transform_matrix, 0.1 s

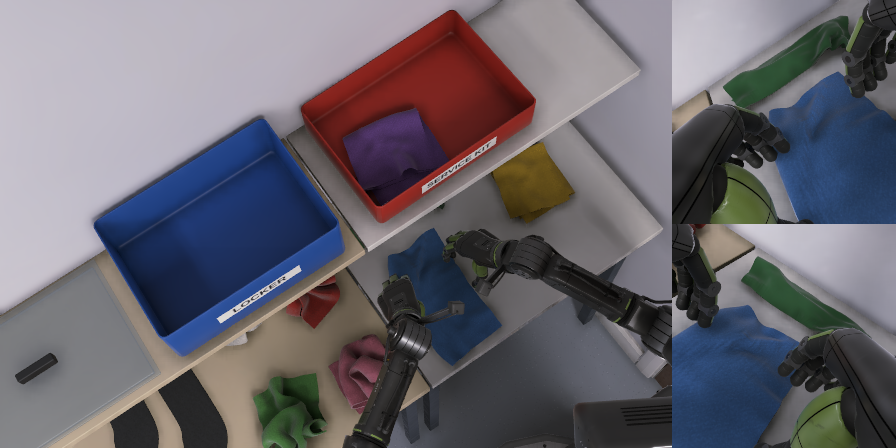R 538 -102 53, 1 24 -97, 99 13 4, 62, tips 15 8 125, 21 86 125, 4 85 126, -13 86 122, -27 88 109. L 536 20 51, 0 -23 -97, -99 17 -4, 63, tips 15 -8 124, 21 -85 125, 4 -86 125, -13 -86 122, -27 -88 109. Base. Camera 50 321 1932, 36 -13 -92, -55 -83 -10
right matrix: -0.140 0.990 0.009 0.538 0.962 0.134 0.238 -0.102 0.234 0.042 -0.971 0.053; gripper: 0.062; thumb: 0.015 0.008 0.125; index: 0.021 0.086 0.125; middle: 0.004 0.085 0.126; ring: -0.013 0.086 0.122; little: -0.027 0.088 0.109
left matrix: -0.170 -0.985 -0.003 0.536 -0.958 0.166 -0.233 0.020 0.230 -0.037 -0.972 0.051; gripper: 0.063; thumb: 0.015 -0.008 0.124; index: 0.021 -0.085 0.125; middle: 0.004 -0.086 0.125; ring: -0.013 -0.086 0.122; little: -0.027 -0.088 0.109
base: 0.000 0.000 0.000

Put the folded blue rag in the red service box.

right matrix: -0.140 0.990 0.009 0.537 0.962 0.134 0.237 -0.097 0.234 0.042 -0.971 0.042; gripper: 0.063; index: 0.022 0.086 0.125; middle: 0.004 0.085 0.125
left matrix: -0.171 -0.985 -0.001 0.534 -0.958 0.166 -0.234 0.018 0.231 -0.039 -0.972 0.041; index: 0.021 -0.086 0.125
